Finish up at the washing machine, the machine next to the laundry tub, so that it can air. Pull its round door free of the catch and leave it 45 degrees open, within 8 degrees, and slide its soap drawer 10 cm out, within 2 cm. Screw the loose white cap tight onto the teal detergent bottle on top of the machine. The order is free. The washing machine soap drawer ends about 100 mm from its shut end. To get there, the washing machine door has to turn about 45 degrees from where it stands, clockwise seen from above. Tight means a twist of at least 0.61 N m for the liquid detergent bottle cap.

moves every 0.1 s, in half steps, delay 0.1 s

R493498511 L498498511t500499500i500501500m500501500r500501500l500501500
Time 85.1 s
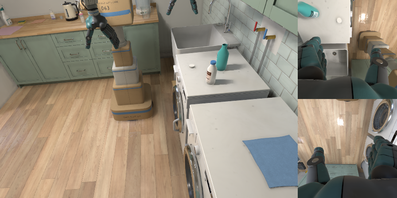C540 R415616531500600500600500502156t500404681i543593684m514593684r486593684l457593684e381568606 L550600608500600501400500498156t500597680i543407683m514407683r486407683l457407683e556552689

L508508499495490504500t500494500i500506500m500506500r500506500l500506500
L521528481489472511500t500488500i500512500m500512500r500512500l500512500
L535548468482456515500t500488500i500512500m500512500r500512500l500512500
L546560457475446520500t500489500i500511500m500511500r500511500l500511500
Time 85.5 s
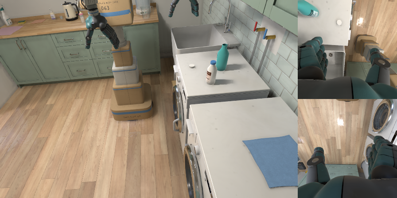C540 R415616531500600500600500502156t500404681i543593684m514593684r486593684l457593684e382566606 L553605604495600496402494484149t500590681i543415684m514415684r486415684l457415684e557554689

L555566454472442521500t500490499i500511500m500511500r500511500l500511500
L559568459472440521500t500490500i500511500m500511500r500511500l500511500
L560570467472440521500t500490500i500510500m500510500r500510500l500510500
L562570472470440522500t500491500i500504500m500504500r500504500l500504500
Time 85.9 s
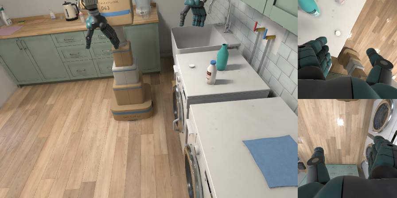C540 R416616531500600500600500502156t500404681i543593684m514593684r486593684l457593684e382567606 L566621592484595473420471447124t500578681i543428684m514428684r486428684l457428684e557558692

L561570479468442523500t500497500i500503500m500503500r500503500l500503500
L557572487468444523500t500497500
L552570496468444523500i500501500m500501500r500501500l500501500
L546566502467446525500t500489501i500504500m500504500r500504500l500504500
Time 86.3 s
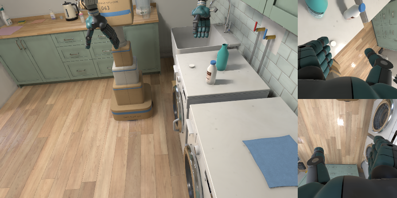C540 R415616531500600500600500502156t500404681i543593684m514593684r486593684l457593684e382567606 L579637586485583446456446429115t500573681i543432684m514432684r486432684l457432684e558565697

L537560507467446525500t500500499i500499500m500499500r500499500l500499500
L530554512467448525500t500491500i500504500m500504500r500504500l500504500
L522548513466448528500t500502499i500499500m500499500r500499500l500499500
L518540513466448530500
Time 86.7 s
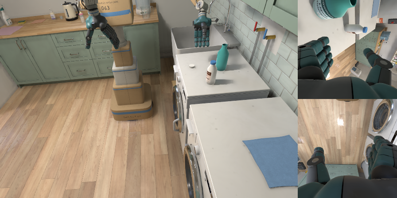C540 R415616531500600500600500502156t500404681i543593684m514593684r486593684l457593684e381567606 L589653585497563422503422437107t500567681i543434684m514434684r486434684l457434684e558579708

L513532512466450530500i500499500m500499500r500499500l500499500
L511526513467450532500
L511520511471452530500
L507510508475460524500
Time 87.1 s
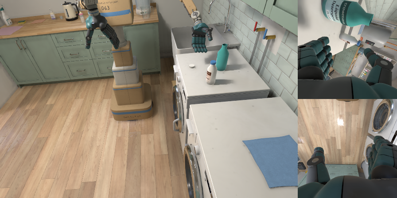C540 R415616531500600500600500502156t500404681i543593684m514593684r486593684l457593684e382566606 L592660586516545412542416465111t500570680i543433684m514433684r486433684l457433684e554594715

L507504506480468520500
L508506505481466524500
L512510504476458533500
L513514501473450536500
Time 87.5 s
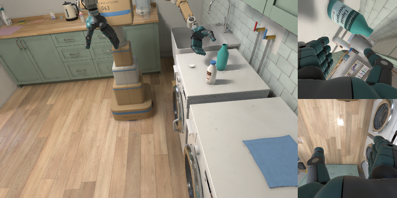C540 R415616531500600500600500502156t500404681i543593684m514593684r486593684l457593684e382566606 L594662585530536412561422489111t500570680i543433684m514433684r486433684l457433684e552601716

L516512496472448538500
L515514494473448542500
L517514494475448541500
L516514492475446541500
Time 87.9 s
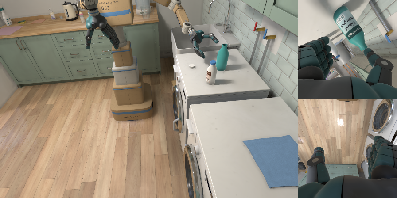C540 R415616531500600500600500502156t500404681i543593684m514593684r486593684l457593684e382566606 L599665583553532421578446531111t500570680i543433684m514433684r486433684l457433684e546615713

L514514492475446541500
L512514493475446541500
L511514496476448539500
L509512496479452536500
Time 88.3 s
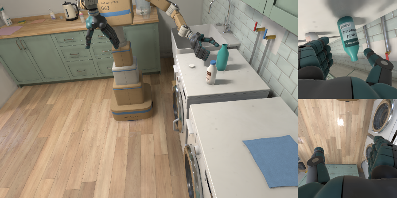C540 R415616531500600500600500502156t500404681i543593684m514593684r486593684l457593684e382567606 L604670581572540443567485573111t500570680i543433684m514433684r486433684l457433684e540626700

L506508498485462527500
L503500501491474516500
L500498504496486508500
hold
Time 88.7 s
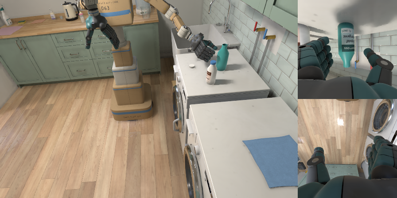C540 R415616531500600500600500502156t500404681i543593684m514593684r486593684l457593684e382567606 L605672581576547455551500586111t500570680i543433684m514433684r486433684l457433684e538628692

hold
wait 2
L499494503
L497490503
L498490505498500501500
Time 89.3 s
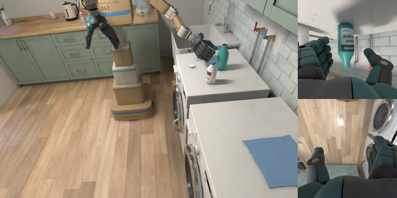C540 R415616531500600500600500502156t500404681i543593684m514593684r486593684l457593684e382567606 L605672581576547455551500586111t500570680i543433684m514433684r486433684l457433684e538629692

hold
hold
hold
L515502484t500496500i500503500m500503500r500503500l500503500
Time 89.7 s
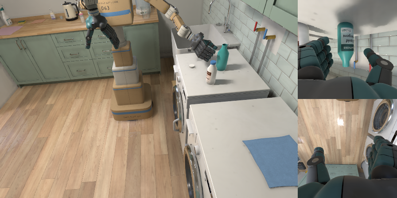C540 R415616531500600500600500502156t500404681i543593684m514593684r486593684l457593684e382567606 L605672581576547455551501586111t500570680i543433684m514433684r486433684l457433684e538628693

L533512464501500497500t500495500i500504500m500504500r500504500l500504500
L551524455
L560530456t500495500i500504500m500504500r500504500l500504500
L554528467t500497500i500501500m500501500r500501500l500501500
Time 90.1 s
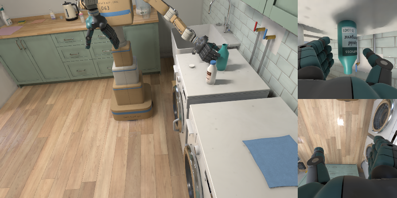C540 R416616531500600500600500502156t500404681i543593684m514593684r486593684l457593684e382567606 L616677571577547456550499586103t500566680i543437684m514437684r486437684l457437684e535629677

L537518480t500488500i500504500m500504500r500504500l500504500
L515506494t500499500i500499500m500499500r500499500l500499500
Lt500490500i500504500m500504500r500504500l500504500
Lt500503500i500501500m500501500r500501500l500501500
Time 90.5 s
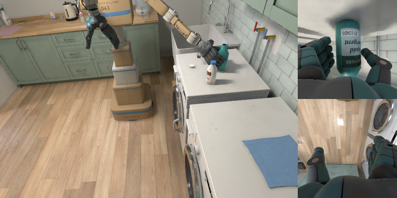C540 R416616531500600500600500502156t500404681i543593684m514593684r486593684l457593684e382567606 L622681568576547456551499586097t500561680i543438684m514438684r486438684l457438684e533628670

hold
Lt500498500i500502500m500502500r500502500l500502500
L501496502t500491500i500507500m500507500r500507500l500507500
L501496502t500488500i500511500m500511500r500511500l500511500
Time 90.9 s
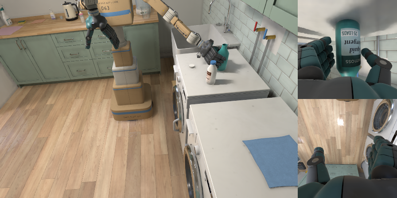C540 R415616531500600500600500502156t500404681i543593684m514593684r486593684l457593684e382567606 L622681568576547455551499586092t500559680i543441684m514441684r486441684l457441684e533627670

Lt500488500i500511500m500511500r500511500l500511500
Lt500494500i500512500m500512500r500512500l500512500
Lt500503500i500512500m500512500r500512500l500512500
Li500512500m500499500r500512500l500512500
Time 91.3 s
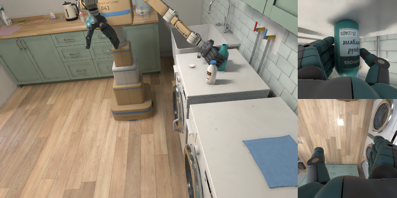C540 R416616531500600500600500502156t500404681i543593684m514593684r486593684l457593684e382567606 L622681568576547455551500586073t500551681i543452684m514452684r486452684l457452684e533627670

Lt500493499i500500499m500500499r500501499l500501499
Lt500478497i500500499m500500499r500503499l500503499
Lt500466493i500504498m500504498r500507498l500507498
Lt500467493i500509498m500509498r500510498l500510498
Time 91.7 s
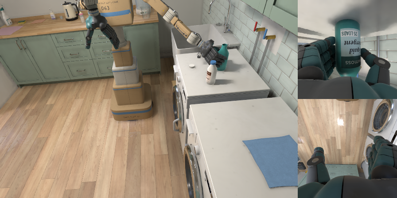C540 R416616531500600500600500502156t500404681i543593684m514593684r486593684l457593684e382567606 L622681568576547455551500586070t500550680i543453684m514453684r486453684l457453684e533627670

Li500513498m500513498r500513498l500513498
L495490504i500514498m500515498
L489472511
L478454526
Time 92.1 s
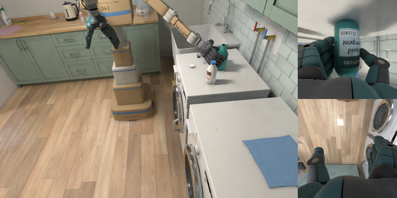C540 R416616531500600500600500502156t500404681i543593684m514593684r486593684l457593684e382567606 L622681569576547455551500586069t500548679i543453683m514453683r486453683l457453683e533627670

R492496518 L454460549
L432478575
L422490583
L423492580
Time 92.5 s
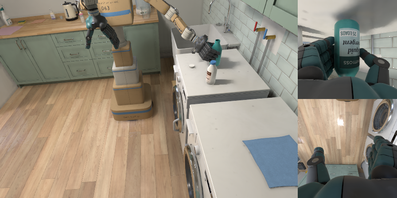C540 R415616531500600500600500502156t500404681i543593684m514593684r486593684l457593684e381568606 L610676580576547455551500586069t500548679i543453683m514453683r486453683l457453683e537628687

L425494579
L425494579
L425494579
L424494582
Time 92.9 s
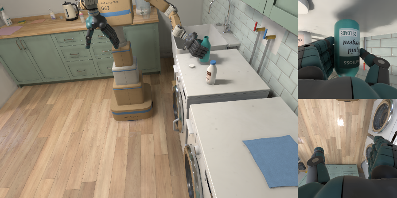C540 R415616531500600500600500502156t500404681i543593684m514593684r486593684l457593684e381567606 L592676600576547455551500586069t500548679i543453683m514453683r486453683l457453683e537628712

L424494582
L425496579
L435508565
L453518550
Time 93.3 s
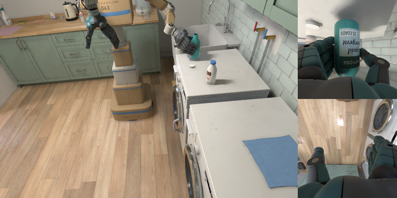C540 R415616532500600500600500502156t500404681i543593684m514593684r486593684l457593684e381567606 L578676615576547455551500586069t500548679i543453683m514453683r486453683l457453683e533628725

L474524527
L490524508
L496514501
hold
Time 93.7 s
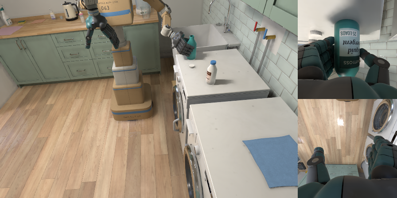C540 R415616532500600500600500502156t500404681i543593684m514593684r486593684l457593684e382567606 L574681619576546455551499586069t500548679i543453683m514453683r486453683l457453683e525633731

hold
hold
Lt500479497i500511499m500511499r500510499l500510499
L498496505t500493500i500504500m500504500r500503500l500503500
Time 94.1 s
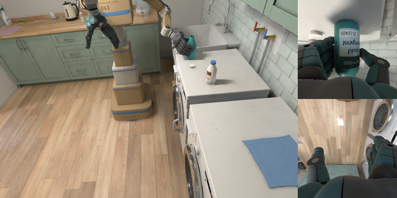C540 R415616532500600500600500502156t500404681i543593684m514593684r486593684l457593684e382567606 L573681619576546455551500586069t500548679i543453683m514453683r486453683l457453683e525633731

Lt500501500i500499500m500499500r500499500l500499500
Lt500501500i500499500m500499500r500499500l500499500
L497494503t500501500i500498500m500498500r500498500l500498500
L493492505t500501500i500498500m500498500r500498500l500498500
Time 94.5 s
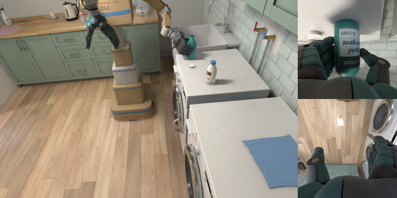C540 R415616532500600500600500502156t500404681i543593684m514593684r486593684l457593684e382567606 L573681619576547455551500586073t500551680i543451684m514451684r486451684l457451684e525633731

L480482514t500506500i500495500m500494500r500495500l500495500
L462474523t500513500i500490500m500487500r500490500l500490500
L445466531t500521500i500485500m500480499r500485500l500485500
L439460536i500486500m500484500r500486500l500486500
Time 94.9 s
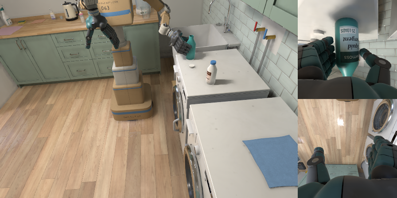C540 R415616532500600500600500502156t500404681i543593684m514593684r486593684l457593684e382567606 L568678623576547455551500586087t500557680i543444684m514444684r486444684l457444684e524633734

L444462534t500511501m500491500
R495498508 L457472527t500505500
R496498508 L476484515
hold
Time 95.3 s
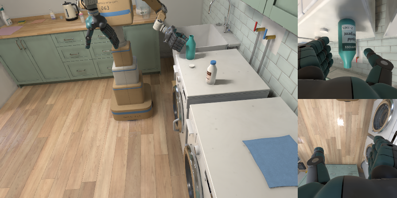C540 R415616532500600500600500502156t500404681i543593684m514593684r486593684l457593684e382566606 L557671629576547455551500586111t500570680i543433684m514433684r486433684l457433684e516634741

L498496501
hold
hold
hold
L496498501
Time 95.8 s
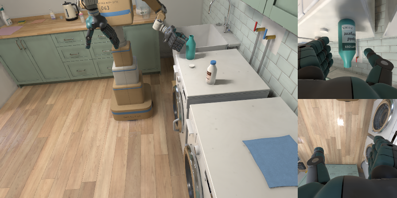C540 R415616531500600500600500502156t500404681i543593684m514593684r486593684l457593684e382566606 L557671629576547455551500586112t500570680i543433684m514433684r486433684l457433684e516635741

hold
L496498501
hold
hold
